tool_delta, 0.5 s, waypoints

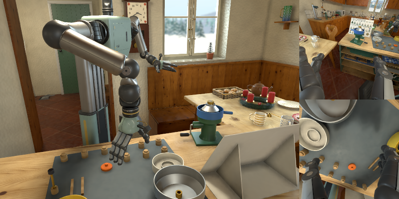R -73 441 718, 0 100 1, -65 1 -76, 126, tips 0 -85 139, 23 84 141, 0 84 141, -23 84 141. L 126 315 1676, 49 27 -83, -86 -1 -51, 126, tips 0 74 145, 23 -103 129, 0 -73 147, -23 -102 129. Base. Camera 607, -1 31 95, 100 2 0

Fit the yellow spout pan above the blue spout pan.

R485624523500500528500t500499500i500500500m500500500r500500500 L500500500500500500500t500500500i500501501m500500500r500500500 B500500500
